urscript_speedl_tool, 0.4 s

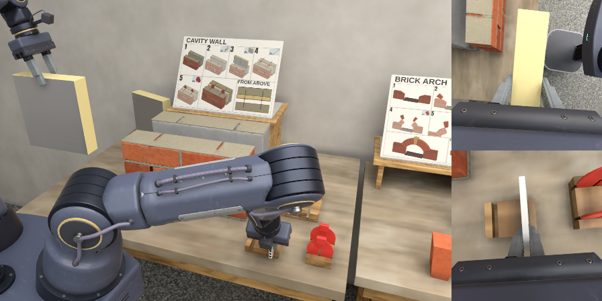R 117 719 857, 17 87 47, 94 0 -34, 8. L -507 292 1071, 31 95 -11, -34 0 -94, 45. Base. Camera 766, -1 44 90, 100 2 0

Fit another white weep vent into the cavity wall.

speedl(in_tool([0.014, 0.000, -0.024, 0.00, 0.00, 0.00]), a=5) # right
rq_move(255) # right
speedl(in_tool([0.000, 0.000, 0.000, 0.00, 0.00, 0.00]), a=5) # left
rq_move(167) # left
set_base([0.000, 0.000, 0.000])
